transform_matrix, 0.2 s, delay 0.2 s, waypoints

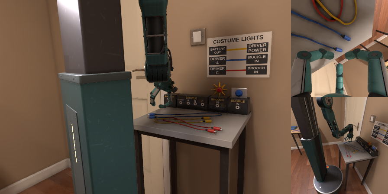R 288 313 50, -35 23 -91, -76 51 42, 31, tips 0 -24 137, 21 12 136, -21 12 136. Base. Camera -265 -487 273, 52 84 -18, 84 -54 -5
matrix: -0.554 -0.756 -0.349 0.288 -0.833 0.506 0.226 0.313 0.006 0.415 -0.910 0.050; gripper: 0.031; thumb: 0.000 -0.024 0.137; index: 0.021 0.012 0.136; middle: -0.021 0.012 0.136
base: 0.000 0.000 0.000

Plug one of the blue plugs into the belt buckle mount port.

matrix: -0.551 -0.756 -0.354 0.283 -0.835 0.499 0.232 0.320 0.001 0.423 -0.906 0.048; index: 0.020 0.012 0.136; middle: -0.020 0.012 0.136
